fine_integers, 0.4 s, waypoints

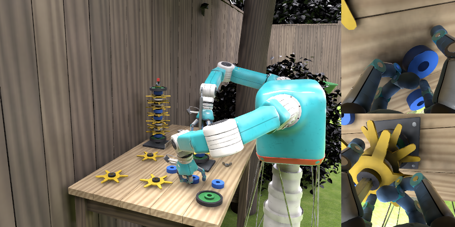R 383 54 136, 1 21 -98, -77 -63 -14, 33, tips 0 -64 123, -11 0 104, 0 -18 79, -62 0 123. L 363 298 5, -4 -34 -94, 62 -75 24, 32, tips 0 63 123, -11 0 103, 0 17 79, -61 0 123. Base. Camera 24 1330 543, 37 -90 -22, -92 -39 1
38259,5425,13561,-26680,12501,1116,3313,0,-6408,12285,-1114,0,10386,0,-1755,7905,-6160,0,12281,36265,29779,462,26697,9168,-2190,3237,0,6323,12315,-1101,0,10304,0,1746,7853,-6100,0,12312,0,0,0

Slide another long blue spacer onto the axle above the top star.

38256,5429,13571,-26680,12500,1114,3238,0,-6288,12327,-1160,0,10339,0,-1736,7942,-6115,0,12276,36262,29778,463,26698,9169,-2192,1453,0,4445,12360,-1057,0,10348,0,1694,7915,-4865,0,12430,10,0,0
